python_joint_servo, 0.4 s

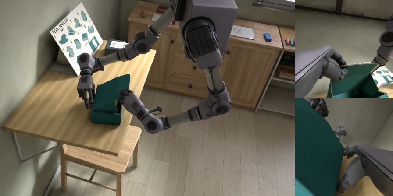R joints 29 -2 35 -123 82 82, 476 1 1030, -22 36 -91, 10 93 35, 96, tips 15 -12 123, 26 105 124, 5 106 125, -11 40 66, -27 38 59. L joints -31 -5 93 -54 61 66, 309 65 1155, 52 -80 -31, -49 2 -87, 0, tips 15 -42 122, 21 -54 124, 5 -54 126, -12 -43 56, -28 -41 51. Torso joints 739. Base. Camera 306 1209 2133, -7 -75 -66, -100 1 10
right.servo_j([0.514, -0.038, 0.618, -2.140, 1.435, 1.428])
right.gripper.move(0.096)
right.move_thumb(0.015, -0.012, 0.123)
right.move_index(0.026, 0.105, 0.124)
right.move_middle(0.005, 0.106, 0.125)
right.move_ring(-0.011, 0.040, 0.066)
right.move_little(-0.027, 0.038, 0.059)
left.servo_j([-0.544, -0.092, 1.617, -0.935, 1.065, 1.153])
left.gripper.move(0.000)
left.move_thumb(0.015, -0.042, 0.122)
left.move_index(0.021, -0.054, 0.124)
left.move_middle(0.005, -0.054, 0.126)
left.move_ring(-0.012, -0.043, 0.056)
left.move_little(-0.028, -0.041, 0.051)
torso.move(0.739)
base.move(0.000, 0.000, 0.000)

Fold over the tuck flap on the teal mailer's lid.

right.servo_j([0.512, -0.039, 0.621, -2.143, 1.439, 1.426])
right.move_thumb(0.016, -0.011, 0.123)
right.move_index(0.026, 0.106, 0.124)
left.servo_j([-0.577, -0.091, 1.561, -0.935, 1.054, 1.148])
left.move_thumb(0.023, -0.078, 0.099)
left.move_index(0.020, -0.040, 0.118)
left.move_middle(0.005, -0.026, 0.108)
left.move_ring(-0.012, -0.042, 0.056)
